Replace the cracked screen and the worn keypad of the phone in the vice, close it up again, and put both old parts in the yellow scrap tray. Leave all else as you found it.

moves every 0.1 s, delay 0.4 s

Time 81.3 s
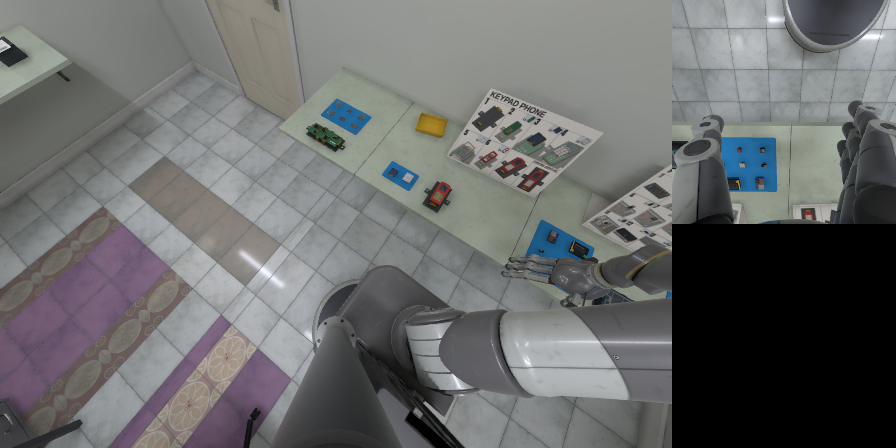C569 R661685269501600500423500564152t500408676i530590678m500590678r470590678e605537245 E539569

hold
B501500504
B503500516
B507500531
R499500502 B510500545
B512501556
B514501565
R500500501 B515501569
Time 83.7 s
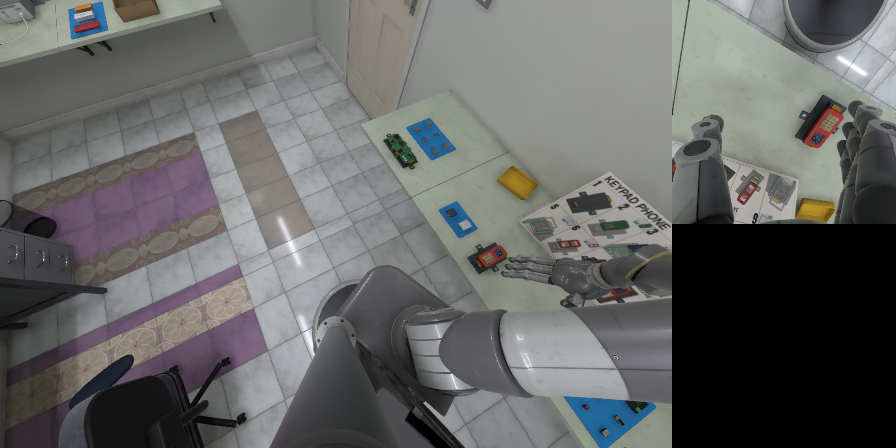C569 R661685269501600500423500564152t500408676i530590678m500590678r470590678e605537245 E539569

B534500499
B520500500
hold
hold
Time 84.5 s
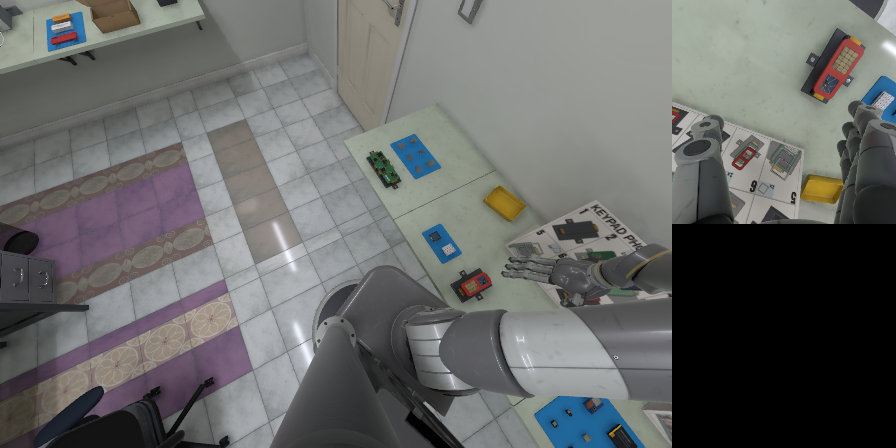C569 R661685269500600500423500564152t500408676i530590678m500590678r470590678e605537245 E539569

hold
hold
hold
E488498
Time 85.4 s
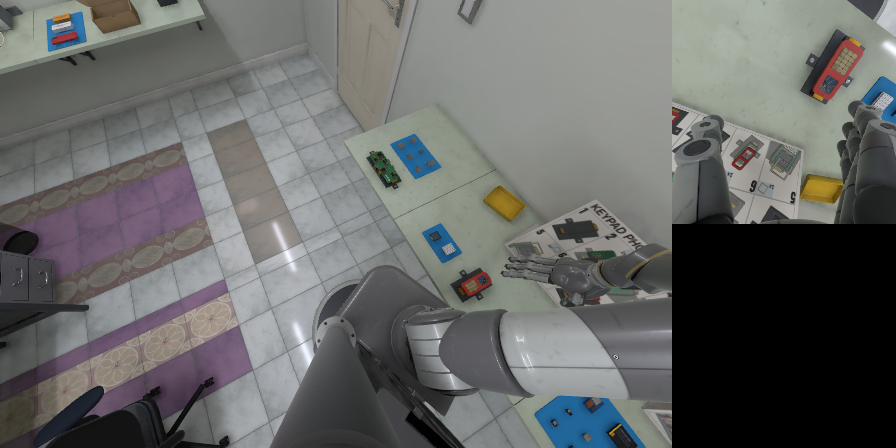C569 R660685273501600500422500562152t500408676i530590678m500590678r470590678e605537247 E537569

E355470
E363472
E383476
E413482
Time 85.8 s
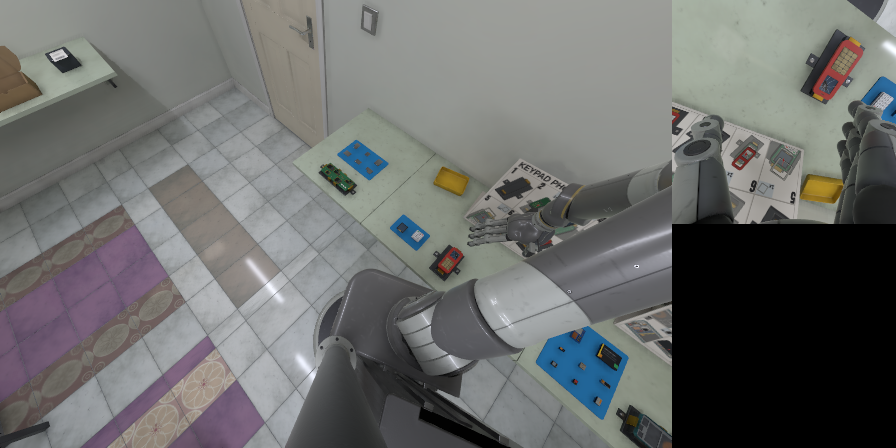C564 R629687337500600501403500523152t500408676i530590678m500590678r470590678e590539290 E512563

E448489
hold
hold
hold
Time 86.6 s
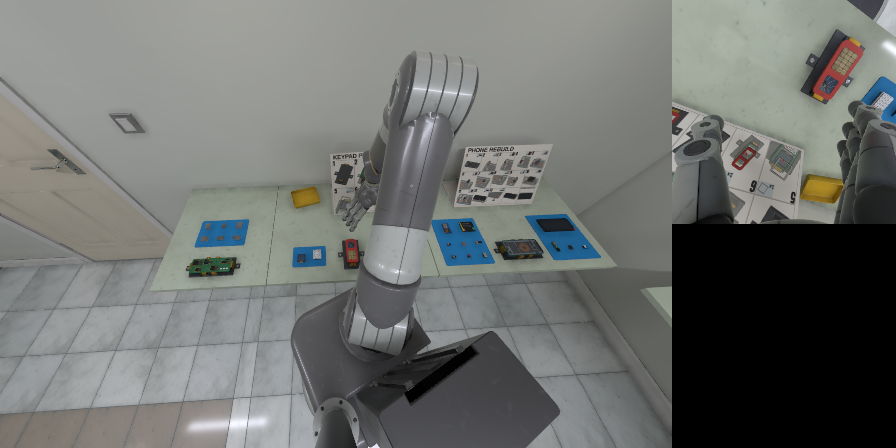C555 R531689395500600501411500454152t500408676i530590678m500590678r470590678e532541334 E472555

R494505490500505500500t500512500i500488500m500488500r500488500
R491509484500507500500
R488513479500509500500t500510499i500490499m500490499r500490499
R487517475500512500500t500508499i500490499m500490499r500490499
R485519471500513500500t500507500i500489500m500489500r500489500
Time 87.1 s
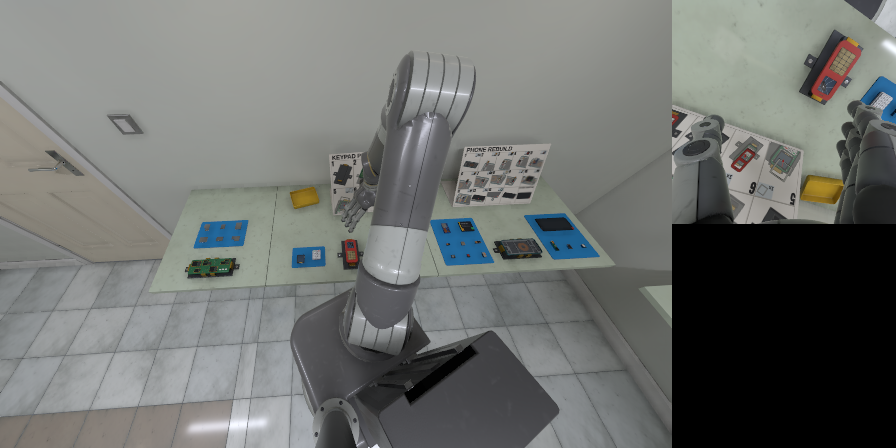C555 R530690393500600501410500456152t500410676i530588679m500588679r470588678e532541333 E472555

R483518470500513500500t500506500i500488500m500488500r500488500
R483516471500513500500t500507500i500487500m500487500r500487500
R486514475500512500500t500507500i500488500m500488500r500488500
R489513479500509500500t500508499i500489500m500489500r500489500
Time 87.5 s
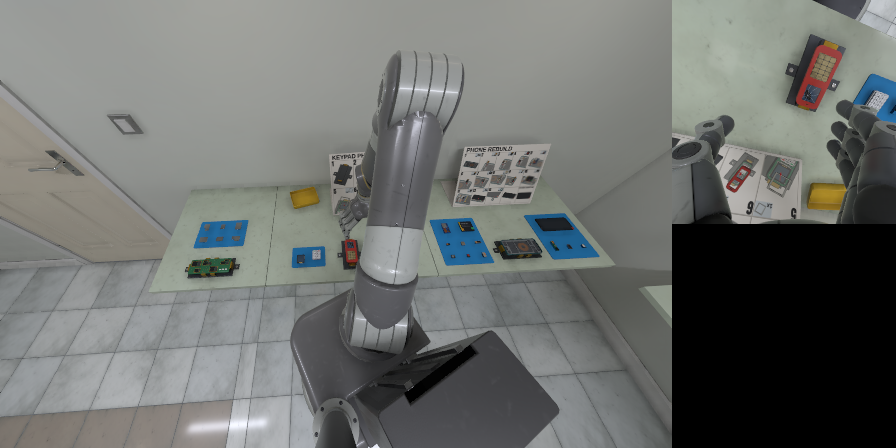C555 R524698382500600501404500473124t500424676i530571678m500571678r470571678e527541334 E472555

R493510484500507500500t500509499i500495500m500495500r500495500
R495507489500505500500t500510499i500496500m500496500r500496500
R497503495t500510500
R499501498t500501500i500497500m500497500r500497500
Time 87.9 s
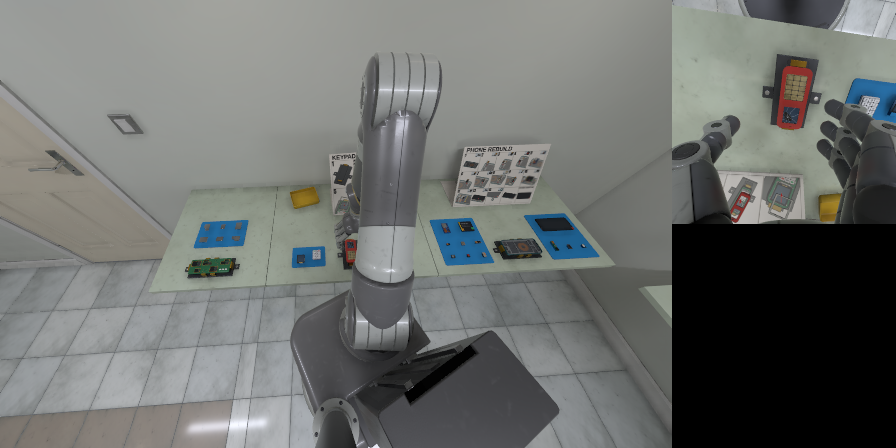C555 R519703372500600501401500490105t500430676i530558678m500558678r470558678e522541335 E472555

Rt500509501i500493500m500493500r500493500
Rt500504500i500500501m500500501r500500501
Rt500508500i500497500m500497500r500497500
R500503500i500495500m500495500r500495500
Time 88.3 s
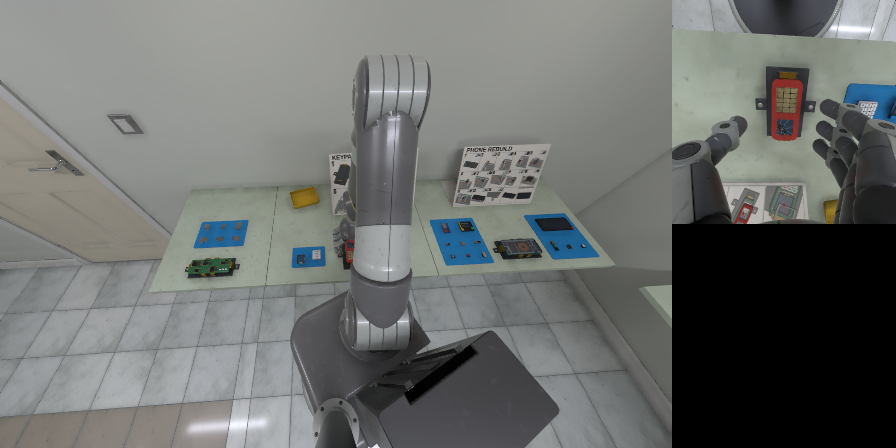C555 R517706368500600501400501496089t500441676i530553678m500553678r470553678e519542336 E472555

R500506500t500505500i500495500m500495500r500495500
R500509501t500505500i500495500m500495500r500495500
R499512500t500505500i500497500m500497500r500497500
R498515500t500505500
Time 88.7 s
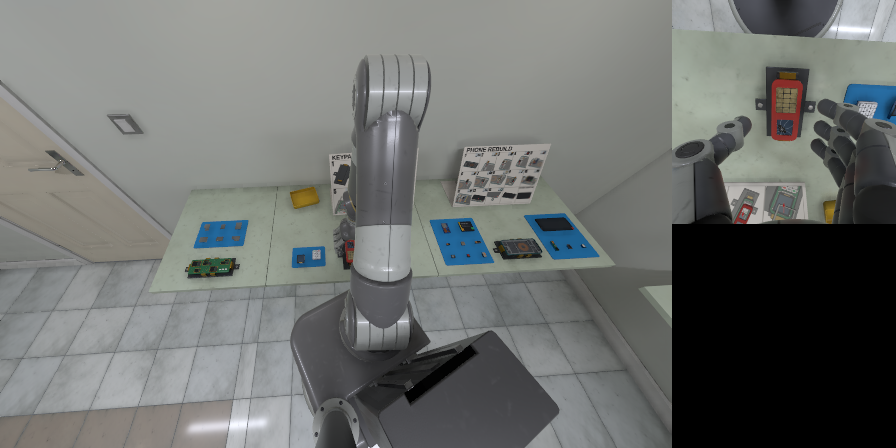C555 R517706368500600501400500495081t500446676i530550678m500550678r470550678e519542336 E472555

R498516501i500498500m500498500r500498500
R499514501t500511498i500493499m500493499r500493499
R499512500t500503500i500498500m500498500r500498500
R499509500t500500501i500501500m500501500r500501500
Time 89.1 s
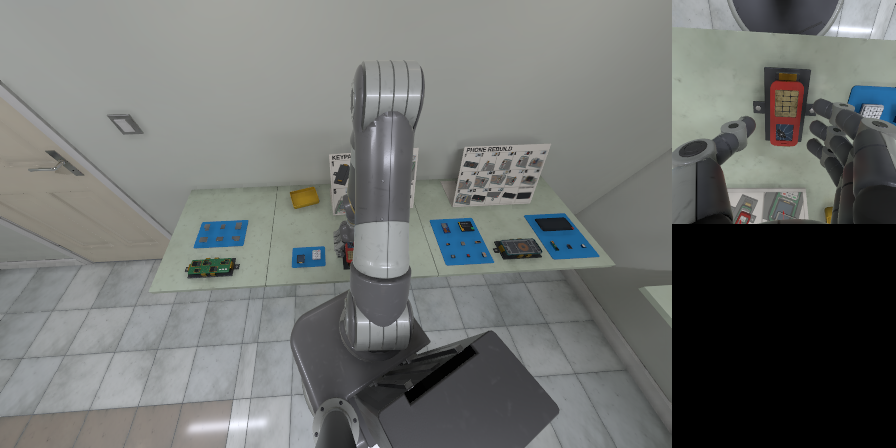C555 R516712368500600501400500495070t500451676i530544678m500544678r470544678e518547342 E472555

R500506500t500497501
R500503500500500500500
hold
hold
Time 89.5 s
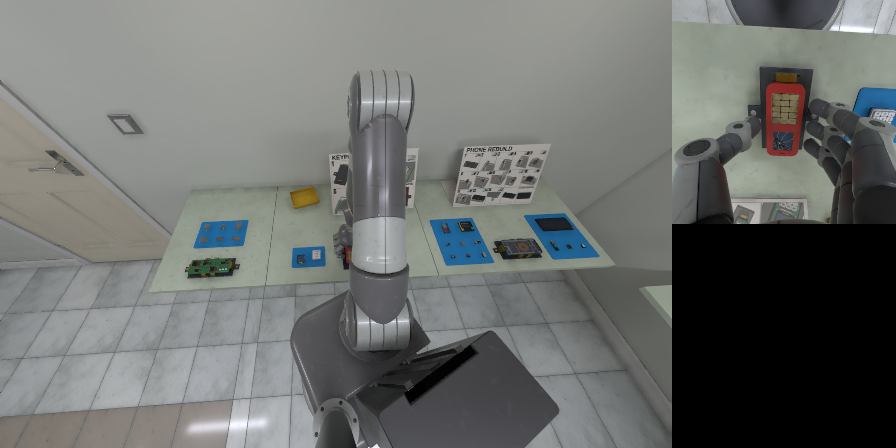C555 R516717368500600501400500496062t500457676i530541678m500541678r470541678e517551346 E472555

hold
Rt500505500i500495500m500495500r500495500
hold
Rt500505500i500495500m500495500r500495500
Rt500506500i500495500m500495500r500495500
Rt500506500i500495500m500495500r500495500
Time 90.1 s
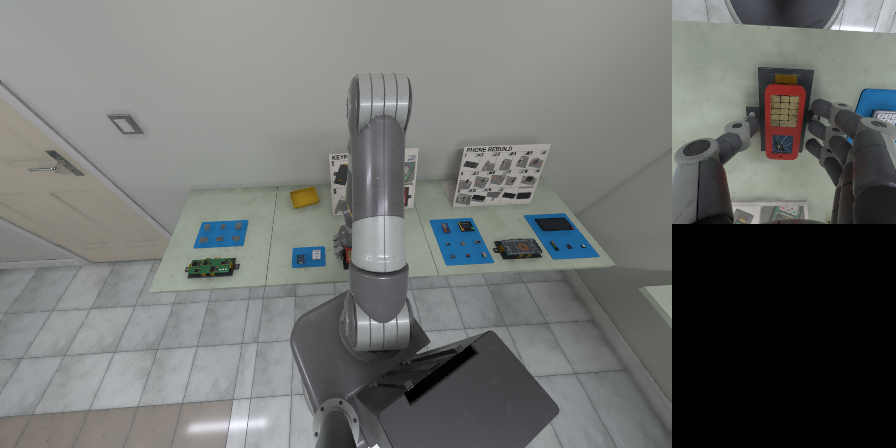C555 R516718368500600501400500496065t500455676i530543678m500543678r470543678e517552347 E472555

Rt500506500i500495500m500495500r500495500
Rt500506500i500495500m500495500r500495500
Rt500506500i500495500m500495500r500495500
Rt500501500i500495500m500495500r500495500
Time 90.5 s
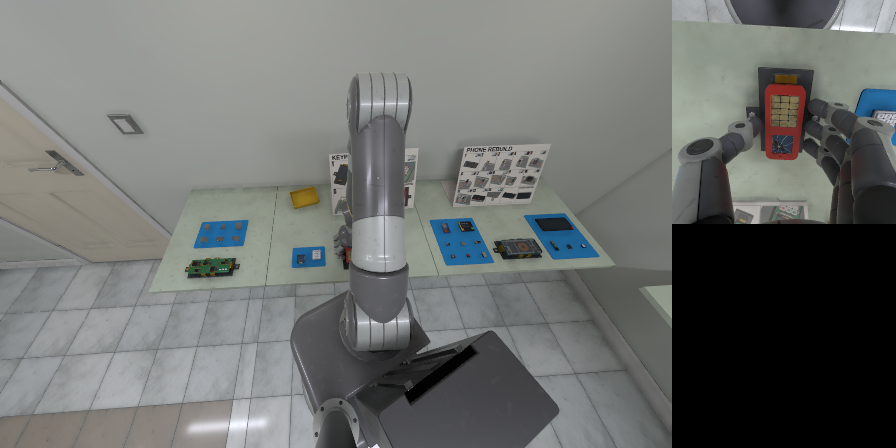C555 R516718368500600501400500496053t500461676i530537678m500537678r470537678e517552347 E472555

Rt500506498i500498499m500498499r500498499
Rt500515495i500494498m500494498r500494498
Rt500524492i500490497m500490497r500490497
Rt500525492i500488497m500488497r500488497
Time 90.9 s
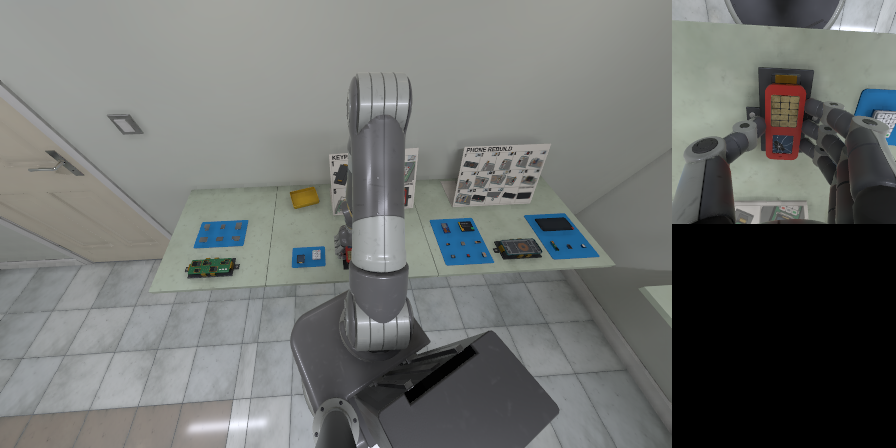C555 R516718368500600501400500496045t500464677i530532678m500532678r470532678e517552347 E472555

R500499500
Ri500488497m500488497r500488497
hold
hold
hold
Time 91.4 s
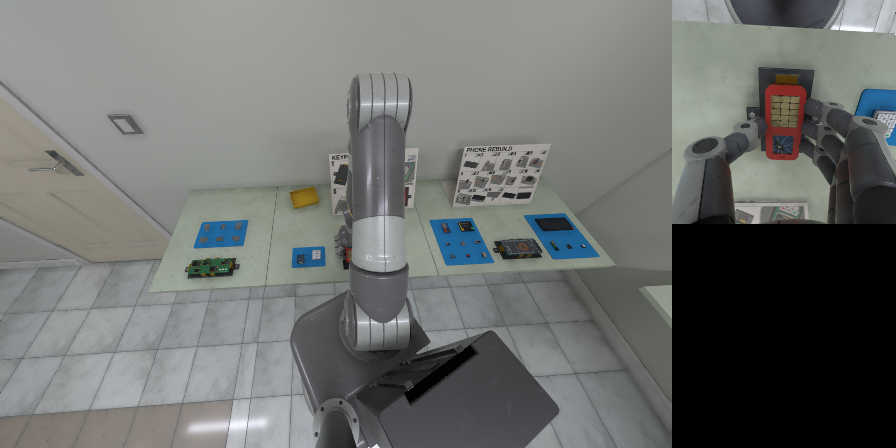C555 R516718368500600501400500496042t500467676i530532678m500532678r470532678e518552347 E472555

hold
hold
R499498500
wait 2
R500497500
hold
R500496500
R500497500
R500497500
hold
R501498499
